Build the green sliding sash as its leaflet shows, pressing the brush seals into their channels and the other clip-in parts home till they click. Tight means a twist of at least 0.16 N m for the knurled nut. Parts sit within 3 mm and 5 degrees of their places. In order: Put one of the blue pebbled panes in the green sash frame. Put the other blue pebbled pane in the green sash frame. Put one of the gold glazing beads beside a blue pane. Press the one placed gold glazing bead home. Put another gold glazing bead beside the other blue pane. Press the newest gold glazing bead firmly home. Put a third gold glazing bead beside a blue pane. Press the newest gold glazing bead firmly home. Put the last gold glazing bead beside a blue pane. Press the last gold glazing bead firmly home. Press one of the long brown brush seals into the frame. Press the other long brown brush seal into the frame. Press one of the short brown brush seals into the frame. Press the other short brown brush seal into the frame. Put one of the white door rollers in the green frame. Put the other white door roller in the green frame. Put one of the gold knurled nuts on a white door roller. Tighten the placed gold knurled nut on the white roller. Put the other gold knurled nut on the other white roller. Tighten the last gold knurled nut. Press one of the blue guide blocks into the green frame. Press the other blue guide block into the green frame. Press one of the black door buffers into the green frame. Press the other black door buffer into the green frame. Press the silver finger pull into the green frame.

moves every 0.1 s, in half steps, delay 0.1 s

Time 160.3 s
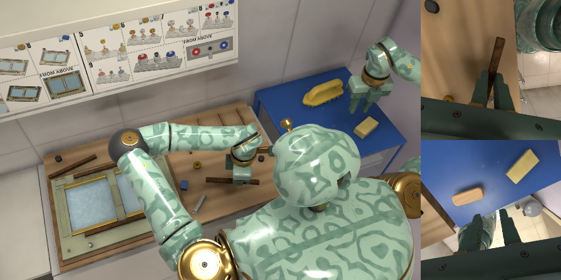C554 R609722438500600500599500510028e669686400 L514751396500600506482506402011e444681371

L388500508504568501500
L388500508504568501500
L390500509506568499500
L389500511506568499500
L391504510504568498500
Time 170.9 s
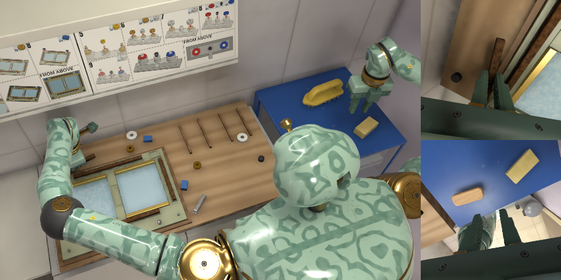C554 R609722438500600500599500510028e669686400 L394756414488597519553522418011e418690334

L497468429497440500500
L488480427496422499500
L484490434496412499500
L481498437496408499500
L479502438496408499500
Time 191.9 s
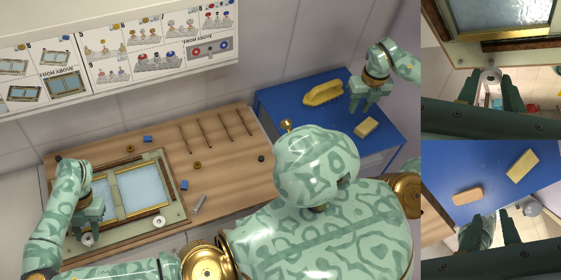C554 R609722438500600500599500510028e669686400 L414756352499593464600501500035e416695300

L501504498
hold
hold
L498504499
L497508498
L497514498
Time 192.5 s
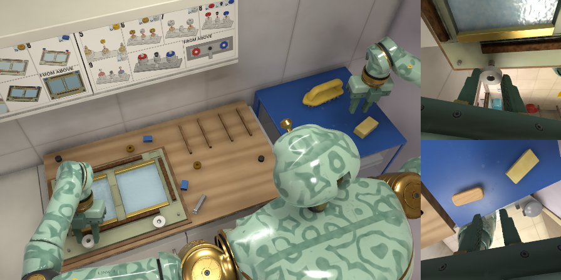C554 R609722438500600500599500510028e669686400 L414757352499593464600501500035e416695300

L498518499
L500516500
L500510500
L500508500
L501510498
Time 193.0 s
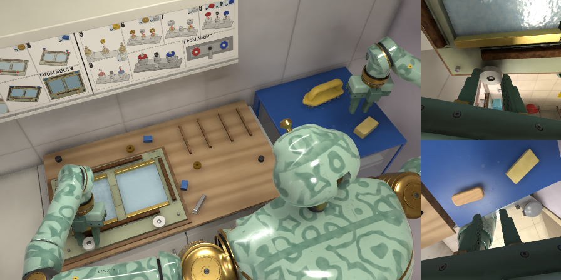C554 R609722438500600500599500510028e669686400 L414761352499593464600501500035e416696301

L501512498
L500510500
L498506499
hold
hold
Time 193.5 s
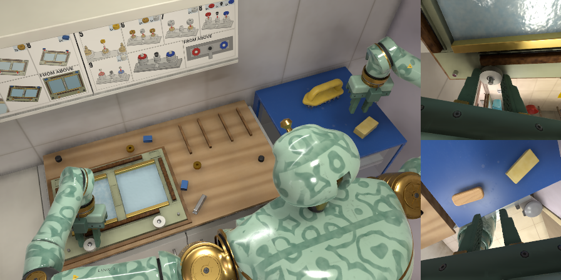C554 R609722438500600500599500510028e669686400 L414763352500593464600501500035e416696301

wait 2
L501500498500500500510
L501500498500500500506
hold
L500498500
hold
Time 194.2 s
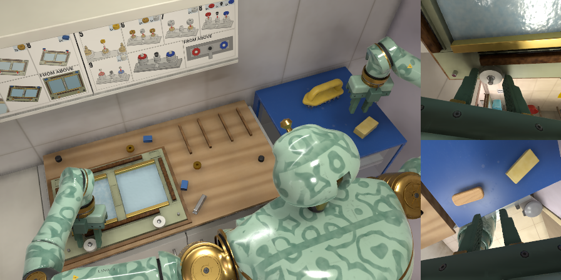C554 R609722438500600500599500510028e669686400 L414763351500593464600500500041e416696301

L499488504
L501476508
L501460518
L503450530502498501500
L513452557510490500500
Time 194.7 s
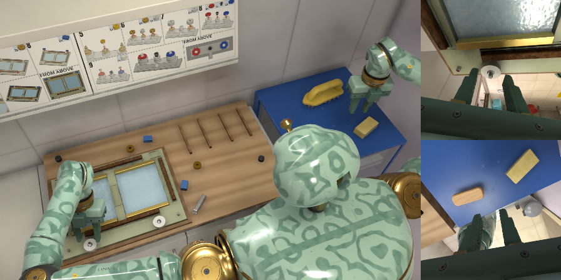C554 R609722438500600500599500510028e669686400 L414756355499593464600501501041e416694304

L523462584520482500500
L532480602526476502500
L535494612530472502500
L537500619532470504500
L537500619534470505500
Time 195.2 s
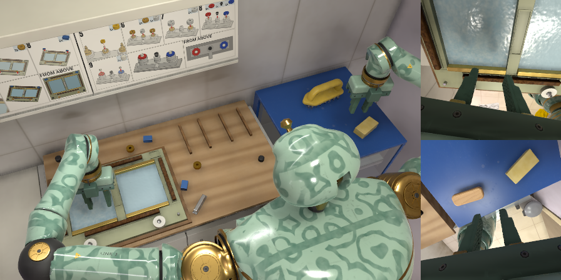C554 R609722438500600500599500510028e669686400 L422751382503599486598500522041e415690318

L539500620534470507500
L537500619535470510500
L537500619533470512500
L536500620533470512500
L533504621531472512500
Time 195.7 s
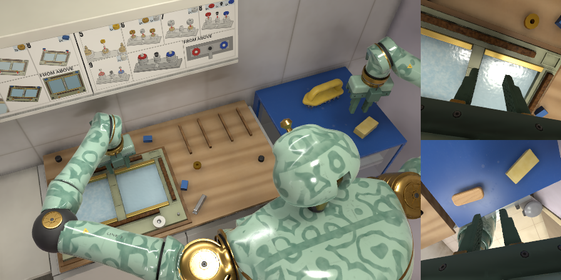C554 R609722438500600500599500510028e669686400 L431750413494599515588499547041e418692335

L526510618528474513500
L508528595517484510500
L491542563
L486542532503498502500
L491530513
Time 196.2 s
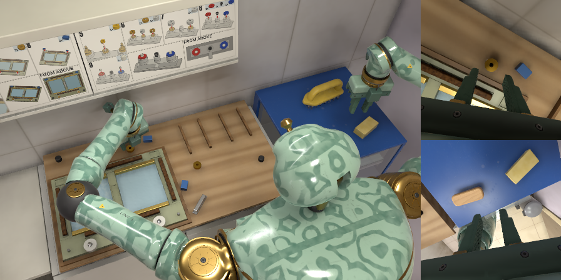C554 R609722438500600500599500510028e669686400 L433758434485596525582498558041e425696351

L496516505
hold
hold
L500498497
L500498497500500500495
hold
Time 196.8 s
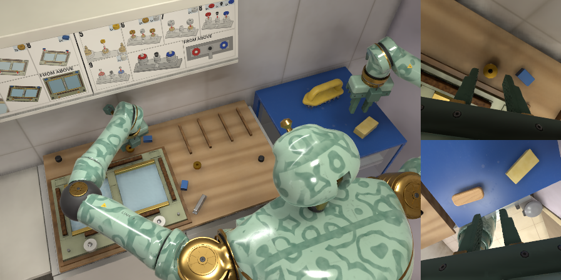C554 R609722438500600500599500510028e669686400 L432760435485595526582498558041e425698351

hold
hold
hold
L500504500497500498500
L499512502494500495500
L498522503491500496500
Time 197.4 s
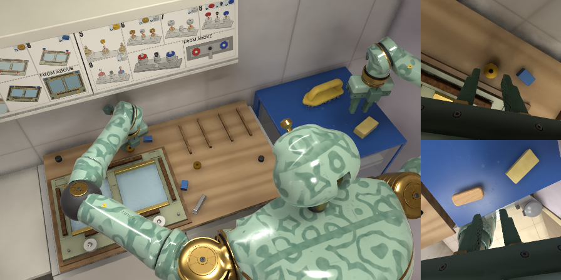C554 R609722438500600500599500510028e669686400 L432761435486596523581498558036e426698352

L498530503488500496500
L499528502
L499518502
L497508500
L498502499500500500500
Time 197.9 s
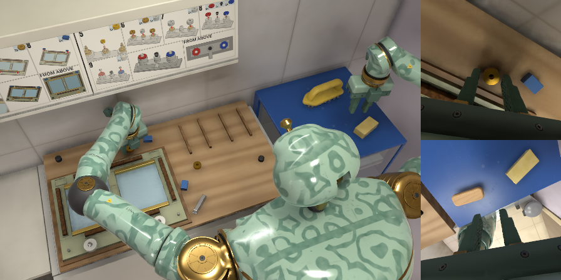C554 R609722438500600500599500510028e669686400 L431767436488598518581499558036e428701356

L500498500
hold
L501498498500500500465
hold
hold
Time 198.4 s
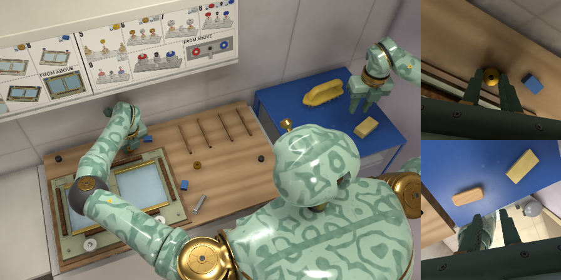C554 R609722438500600500599500510028e669686400 L431767436488598518581499558026e428701356

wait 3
L501490498
L503478492
L508460479
L513448462
L515444449500498500500
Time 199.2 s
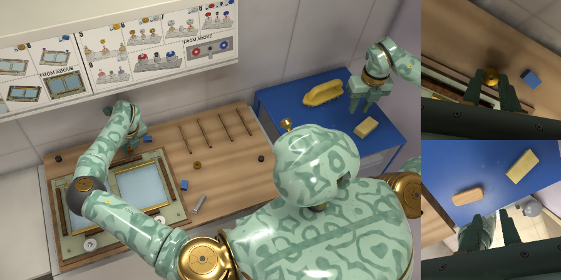C554 R609722438500600500599500510028e669686400 L433761433488598518581499558026e425697352

L511446437500492500500
L499458416498476499500
L485472395498458499500
L474488382498446499500
L468496378498440499500
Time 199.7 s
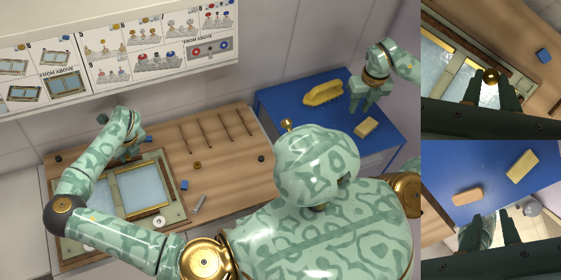C554 R609722438500600500599500510028e669686400 L432750412484597516567498574026e418693333

L463500377497436500500
L463500377497436500500
L463500377498436499500
L463500377498434499500
L463500377497434500500
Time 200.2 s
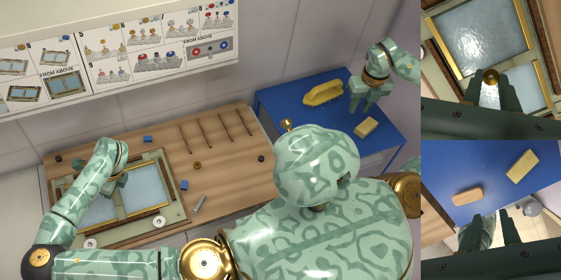C554 R609722438500600500599500510028e669686400 L423751380480598506517498599026e415696305

L462500379497436500500
L462508389499442502500
L468520405499452502500
L479526440497470500500
L488524476
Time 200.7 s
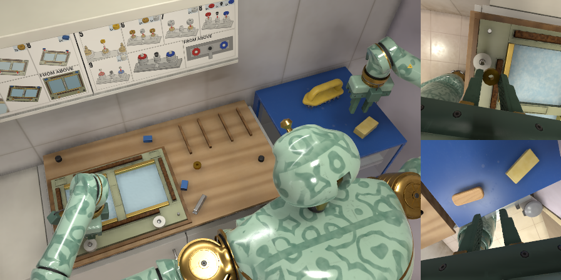C554 R609722438500600500599500510028e669686400 L415753353479598495468498595026e421700283

L495514496
hold
hold
hold
L501504498501500498500
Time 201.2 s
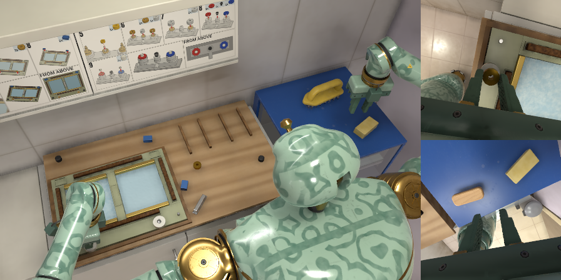C554 R609722438500600500599500510028e669686400 L414756351479598493465499594026e421700283

L503510500
L503512500
L500512500
L500510500
L500510500
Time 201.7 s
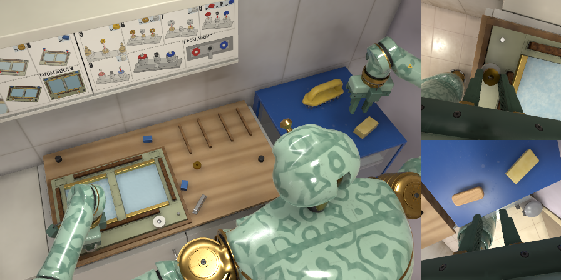C554 R609722438500600500599500510028e669686400 L414759351480598494465499594026e421700283

hold
hold
L501502498500500500510
L501502498500500500509
hold
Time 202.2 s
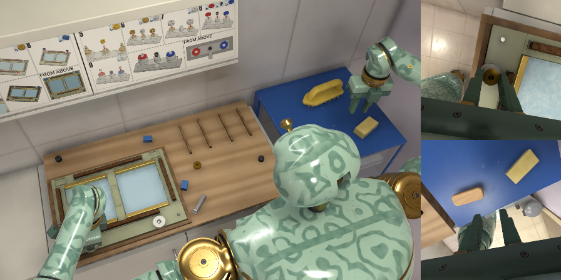C554 R609722438500600500599500510028e669686400 L414760351480598494465499594036e421700283

hold
L500500500501494498500
L498500499507460490500
Re502500501 L498500499512422479500e502510494
L498500499516404477500
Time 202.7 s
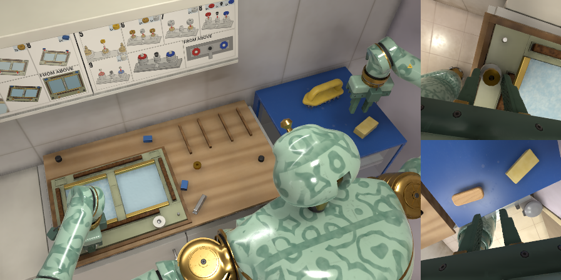C554 R609722438500600500599500510028e669686400 L414760351486599494448498585035e421701283

L500498500519400481500
L501498498514400491500
Re502500501 L501498498507400497500e505512489
L500500500500400500500
L499500502500406500500
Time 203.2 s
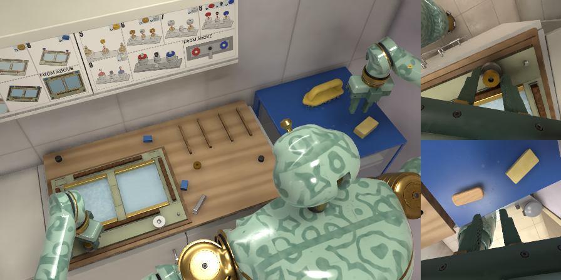C554 R609722438500600500599500510028e669686400 L414760351499600501401499511035e423703279

L498500499500440500500
L501498498500478500500
hold
hold
L500500500500546500465
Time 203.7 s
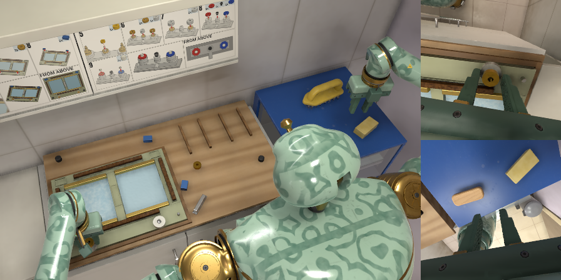C554 R609722438500600500599500510028e669686400 L414760351499600501403500475035e423703279

L500500500500590500500e501500498
L500500500500608500500
L500500500500610500500
L500500500500612500500
L501498498500612500500
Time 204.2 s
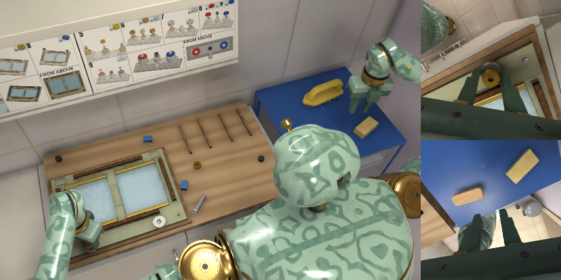C554 R609722438500600500599500510028e669686400 L414760351500600501416499554035e423702279

L501498498500610500500e503498500
L501498498500610500500
L501498498502610501500
L501498498500612500500
L501498498500612500500e498498499
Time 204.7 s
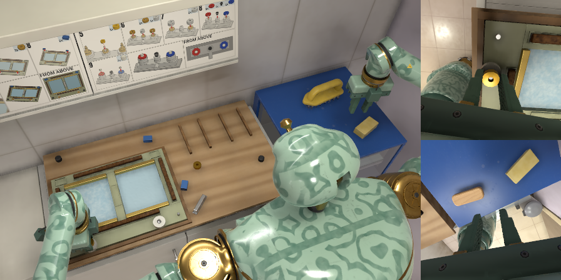C554 R609722438500600500599500510028e669686400 L414760351499600501500499600026e422700280

L501498498500610500500
L501498498500610500500
L501498498500610500500
L501498498500610500500e498500499
L501498498501612498500
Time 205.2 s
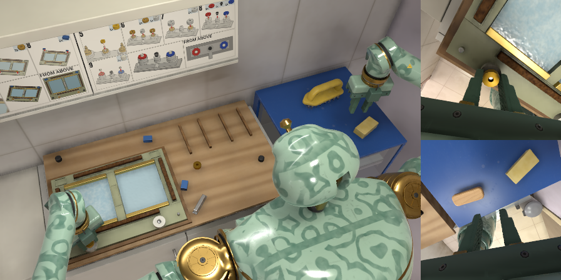C554 R609722438500600500599500510028e669686400 L414760351499600501585500553026e422700280

L501498498501612498500
L501498498500610500500
L501498498500610500500
L501498498500612500500e498500499
L501500498500610500500
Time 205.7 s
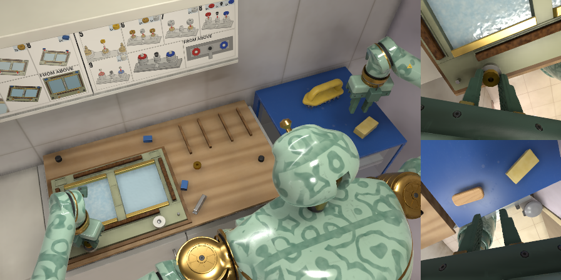C554 R609722438500600500599500510028e669686400 L414760351499600501590501456026e422698280

L500500500501610498500
L500500500500612500500
L500500500500612500500
L501500498500610500500e498502499
L501500498500610500500
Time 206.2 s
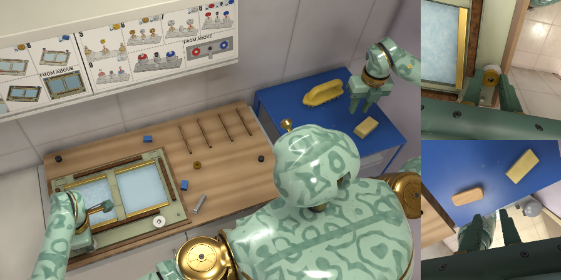C554 R609722438500600500599500510028e669686400 L414760351500600501511501401026e422698280

L500500500500610500500
L500500500500604500500
L500500500500566500500
L500500500500526500500
hold
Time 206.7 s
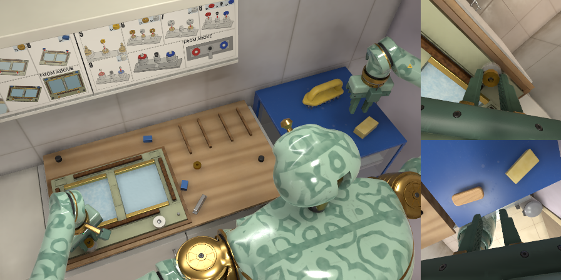C554 R609722438500600500599500510028e669686400 L414761351499600501437500423026e422697280

hold
L500498500500452500510
L500498500500404500500e500508497
L500498500500382500500
L500498500500380500500
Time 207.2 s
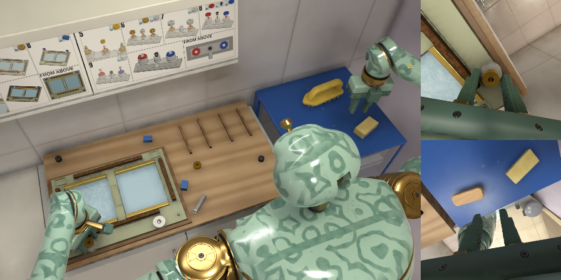C554 R609722438500600500599500510028e669686400 L414760352499600501475501403036e422698280

L500500497500380500500
L501500498500380500500
L501500498500380500500e500508497
L500498500500380500500
L500498500500382500500
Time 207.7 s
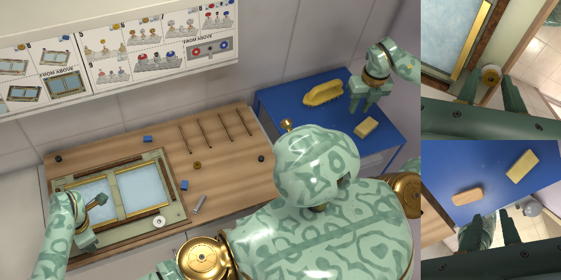C554 R609722438500600500599500510028e669686400 L414761351500600501575501433036e422699280

L500498500500382500500
L500500500500380500500e498508499
L500500500500380500500
L500500500500380500500
L501498498500380500500
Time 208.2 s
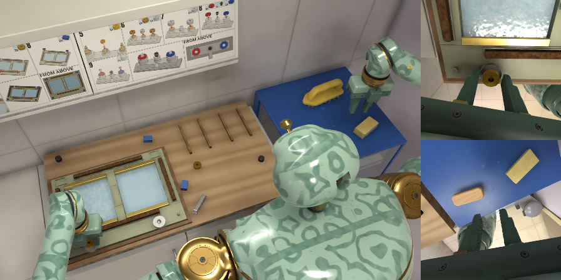C554 R609722438500600500599500510028e669686401 L414760352500600501594500535036e422700280

Re502500501 L501498498500382500500e501508498
L500500500499382502500
L500500500499382502500
L501500498500380500500
Re502500501 L498498499500380500500e501508498
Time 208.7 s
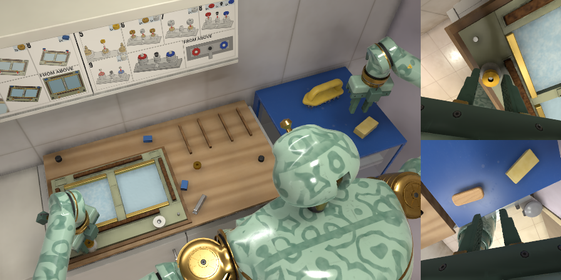C554 R609722438500600500599500510028e669686401 L414761351499600501513499599036e422701279

L498498499500380500500
L500498500500382500500
L501500498500380500500
L500500500500380500500e503508500
Re502496497 L500500500500382500500
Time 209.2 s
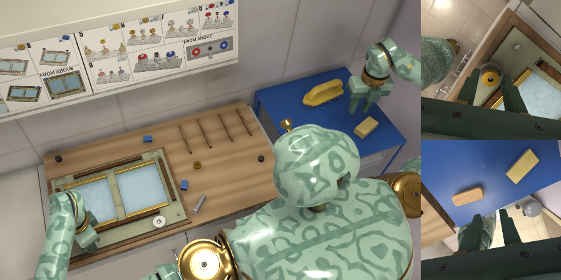C554 R609722438500600500599500510028e669687401 L414760351499600501418499557036e423702279

L500498500500382500500e503510500
L501498498500388500500
L501500498500428500500
hold
hold
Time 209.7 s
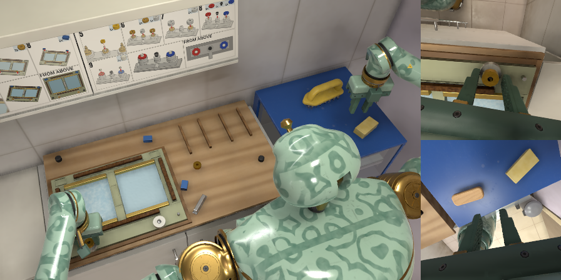C554 R609722438500600500599500510028e669686400 L414760351499600501403499475036e423703279

hold
L500498500501546498464
L500500500501590498500
L500500500500608500500
L500500500500610500500e501498498
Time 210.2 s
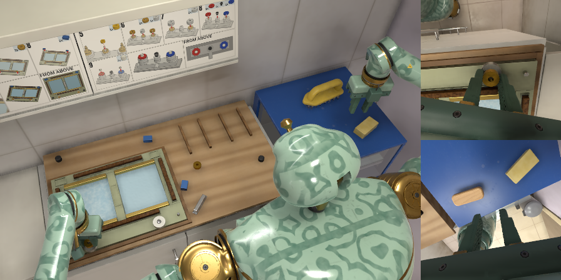C554 R609722438500600500599500510028e669686400 L414760351500600501401500516025e423702279

L500500500500610500500
L500500500502612501500
L500500500502612501500
L500500500500610500500e502498501
L500500500500610500500
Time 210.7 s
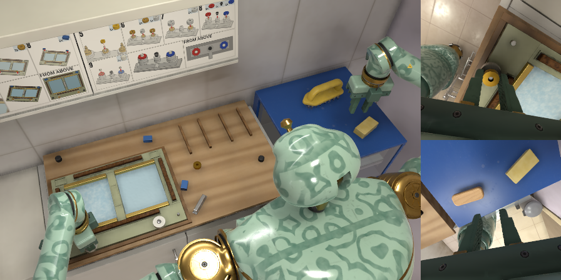C554 R609722438500600500599500510028e669686400 L414760351500600501461499592025e422701280

L500500500502610501500
L501500498502612501500
L501500498500612500500
L501500498500612500500e498500499
L501500498501610498500
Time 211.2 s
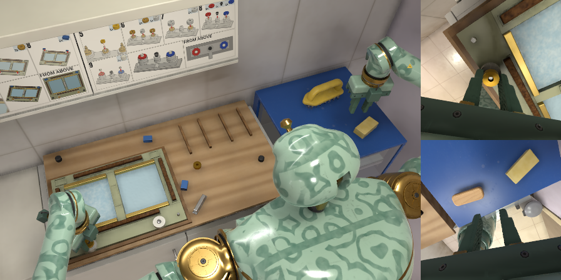C554 R609722438500600500599500510028e669686400 L414760351499600501558500582025e422700280

L501500498501610498500
L501500498500610500500
L501500498500610500500e497500500
L501500498500610500500
L501500498500612500500
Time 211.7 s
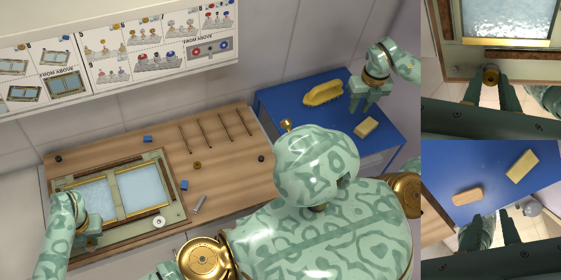C554 R609722438500600500599500510028e669686400 L414760351499600501600501496025e422699279

L501500498500612500500
L501500498500610500500
L501500498500610500500e497504500
L501500498500612500500
L500500500500612500500
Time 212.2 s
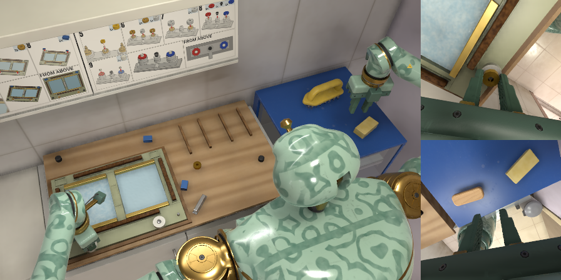C554 R609722438500600500599500510028e669686400 L414760351499600501549501413025e422698279

L500500500500610500500
L500500500500610500500
L500500500500612500500
L500500500500604500500
L500500500500566500500
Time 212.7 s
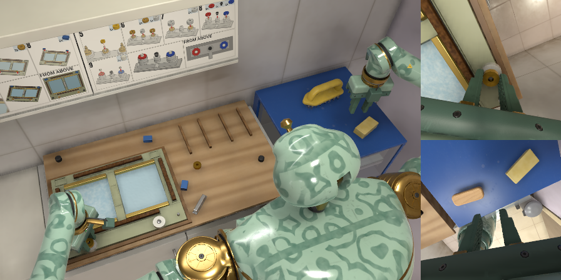C554 R609722438500600500599500510028e669686400 L414760351499600501452501412025e422697280

L500500500500524500500
hold
hold
L500500500500452500510e498510499
L500500500500404500500
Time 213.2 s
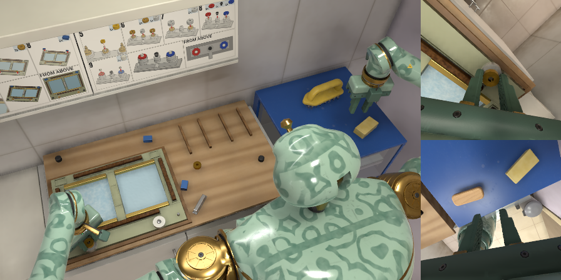C554 R609722438500600500599500510028e669686400 L414760351499600501439500421026e422697280

L500500500500382500500
L501500498500380500500
L500498500500380500500
L500498500500380500500e498508499
L501500498500382500500
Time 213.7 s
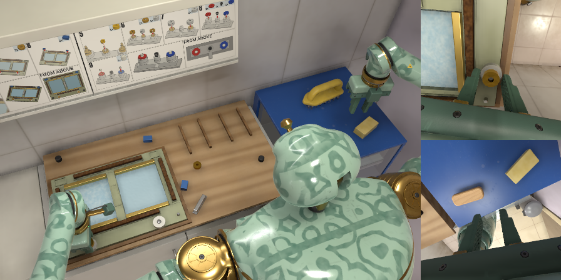C554 R609722438500600500599500510028e669686400 L414761352500600501540501408035e422698280

L501500498500382500500
L500498497500380500500
L500498500500380500500e498506499
L500500500500380500500
L500500500500382500500
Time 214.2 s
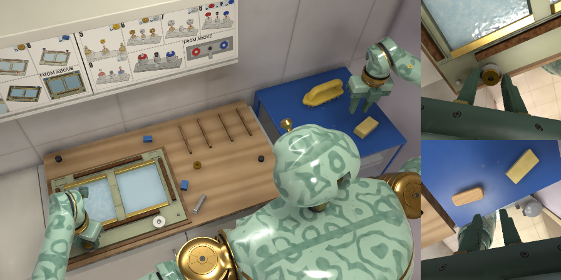C554 R609722438500600500599500510028e669686400 L414761351500600501600500492035e422699280

L500498500500382500500
Re502500501 L500498500500382500500e500508500
L500500500499380502500
L501500498500380500500
L501500498500380500500
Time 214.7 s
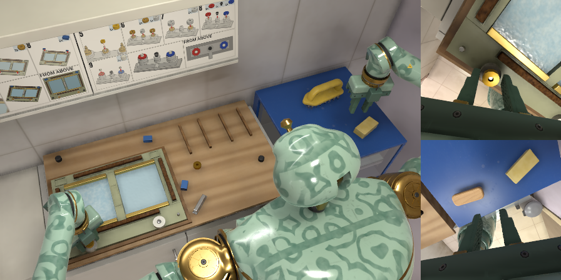C554 R609722438500600500599500510028e669686400 L414761351499600501553500585035e422700279

Re502500501 L500498500500380500500e500510500
L500498500500380500500
L500500500500380500500
L501500498500380500500
L500498500500382500500e503508500
